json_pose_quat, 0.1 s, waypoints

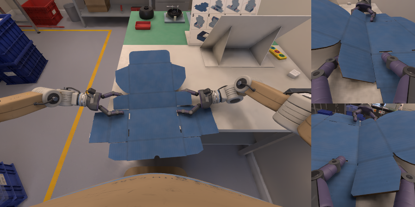R 444 -110 818, 0 96 -29, 99 5 15, 68, tips 0 -43 146, 0 42 147. L 434 162 820, 4 -96 -29, -100 -5 1, 71, tips 0 44 146, 0 -44 147. Base. Head 0 56. Camera 94 1 1337, 55 0 -83, 0 -100 0
{"right": {"position": [0.444, -0.110, 0.818], "rotation": [0.387, -0.520, -0.611, -0.455], "gripper": 0.068, "thumb": [0.000, -0.043, 0.146], "index": [0.000, 0.042, 0.147]}, "left": {"position": [0.434, 0.162, 0.820], "rotation": [0.413, 0.583, -0.552, 0.429], "gripper": 0.071, "thumb": [0.000, 0.044, 0.146], "index": [0.000, -0.044, 0.147]}, "base": [0.000, 0.000, 0.000], "head": [0.000, 0.979]}

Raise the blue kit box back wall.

{"right": {"position": [0.444, -0.112, 0.816], "rotation": [0.381, -0.515, -0.616, -0.459], "gripper": 0.074, "thumb": [0.000, -0.045, 0.146], "index": [0.000, 0.045, 0.147]}, "left": {"position": [0.426, 0.118, 0.819], "rotation": [0.381, 0.561, -0.575, 0.458], "gripper": 0.063, "thumb": [0.000, 0.039, 0.146], "index": [0.000, -0.036, 0.147]}, "head": [0.002, 0.978]}
